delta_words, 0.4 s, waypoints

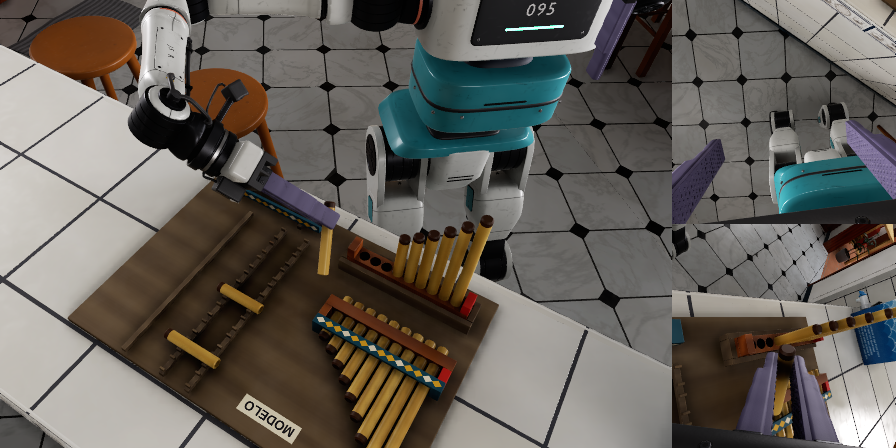R 8 613 512, 81 58 -11, 38 -66 -65, 14. L 457 468 692, 0 100 0, -99 0 -17, 128. Base. Camera 1668, 3 77 63, 100 -4 0

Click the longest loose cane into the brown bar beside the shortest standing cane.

R right 59 down 3 near 5 tipaway 29 cw 34 tipright 18 close 14 L right 0 B500500500
